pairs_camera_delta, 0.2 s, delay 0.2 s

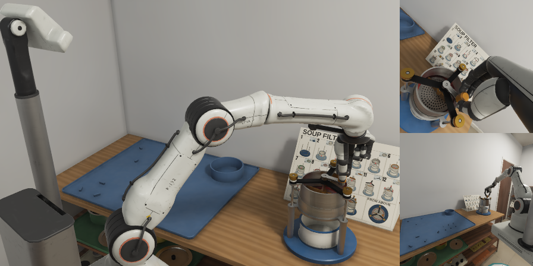R 455 126 1423, 5 91 42, 36 -40 84, 15, tips 22 46 176, 34 83 178, 9 82 177, -14 61 79, -31 60 72. Base. Camera 1036, -4 -90 -42

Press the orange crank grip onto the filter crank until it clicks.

position x=+4 y=-1 z=+4 rotation rx=-0.1 ry=-5.0 rz=-1.9 grip=-15 thumb thumb_x=+3 thumb_y=+25 thumb_z=-8 index index_x=-3 index_y=-13 index_z=-5 middle middle_x=+0 middle_y=-10 middle_z=-5 ring ring_x=+0 ring_y=+0 ring_z=+0 little little_x=+1 little_y=-1 little_z=+0 | base forward=+0 left=+0 turn_left=+0.0
